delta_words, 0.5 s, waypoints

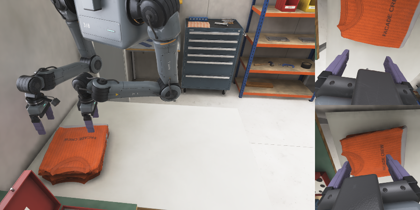R -512 617 715, 0 100 0, -5 0 100, 94. L -300 617 727, 0 100 0, -5 0 100, 94. Base. Camera 869, 0 58 81, 100 0 0

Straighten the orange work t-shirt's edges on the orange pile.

done
